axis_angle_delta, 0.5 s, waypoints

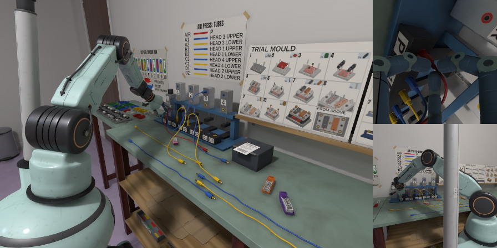R 583 417 77, 70 0 -71, 71 -5 70, 10, tips 0 -14 132, 11 6 132, -11 6 132. Base. Camera -111 -610 438, 60 73 -34, 77 -64 -2

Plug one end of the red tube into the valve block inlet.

position: -4.0 0.0 4.3; rotation: -0.87 0.18 0.46 3.3; gripper: 2.2; thumb: 0.0 -0.3 0.1; index: 0.5 0.3 0.1; middle: -0.7 0.5 0.1
base: 0.0 0.0 0.0
